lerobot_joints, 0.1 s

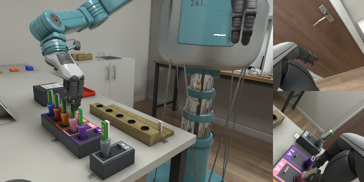R joints 47 39 -45 64 87 -62 -62, 533 -278 118, 0 0 -100, 43 90 0, 3, tips 14 33 124, 16 58 126, 7 45 63. L joints 72 31 -72 121 39 -98 77, 464 92 310, 0 0 -100, -100 0 0, 96, tips 15 12 123, 21 -106 124, 4 -106 125. Torso joints 360. Base. Camera 947 70 313, -89 -36 -28, -39 92 4
{"right_j1.pos": 46.5, "right_j2.pos": 39.3, "right_j3.pos": -45.1, "right_j4.pos": 64.2, "right_j5.pos": 86.6, "right_j6.pos": -61.8, "right_j7.pos": -62.1, "right_grip.pos": 3, "right_thumb_x.pos": 14.2, "right_thumb_y.pos": 33.2, "right_thumb_z.pos": 123.8, "right_index_x.pos": 15.8, "right_index_y.pos": 58.1, "right_index_z.pos": 125.5, "right_middle_x.pos": 6.6, "right_middle_y.pos": 44.9, "right_middle_z.pos": 62.7, "left_j1.pos": 72.0, "left_j2.pos": 31.4, "left_j3.pos": -71.6, "left_j4.pos": 120.8, "left_j5.pos": 38.6, "left_j6.pos": -98.4, "left_j7.pos": 76.7, "left_grip.pos": 100, "left_thumb_x.pos": 15.2, "left_thumb_y.pos": 12.0, "left_thumb_z.pos": 123.1, "left_index_x.pos": 21.2, "left_index_y.pos": -105.7, "left_index_z.pos": 124.2, "left_middle_x.pos": 4.1, "left_middle_y.pos": -106.2, "left_middle_z.pos": 125.3, "t1.pos": 360.0, "forward.pos": 0.0, "left.pos": 0.0, "turn_left.pos": 0.0}

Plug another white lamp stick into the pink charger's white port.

{"right_j1.pos": 46.6, "right_j2.pos": 39.3, "right_j3.pos": -45.1, "right_j4.pos": 64.4, "right_j5.pos": 86.5, "right_j6.pos": -61.8, "right_j7.pos": -61.8, "right_grip.pos": 6, "right_thumb_x.pos": 15.2, "right_thumb_y.pos": 31.3, "right_thumb_z.pos": 123.8, "right_index_x.pos": 15.9, "right_index_y.pos": 58.9, "right_index_z.pos": 125.4, "right_middle_x.pos": 6.5, "right_middle_y.pos": 44.9, "right_middle_z.pos": 63.5, "left_j1.pos": 72.0, "left_j2.pos": 31.4, "left_j3.pos": -71.6, "left_j4.pos": 120.8, "left_j5.pos": 38.6, "left_j6.pos": -98.4, "left_j7.pos": 76.7, "left_grip.pos": 100, "left_thumb_x.pos": 15.2, "left_thumb_y.pos": 12.0, "left_thumb_z.pos": 123.1, "left_index_x.pos": 21.2, "left_index_y.pos": -105.7, "left_index_z.pos": 124.2, "left_middle_x.pos": 4.1, "left_middle_y.pos": -106.2, "left_middle_z.pos": 125.3, "t1.pos": 360.1, "forward.pos": -0.1, "left.pos": 0.1, "turn_left.pos": 0.0}
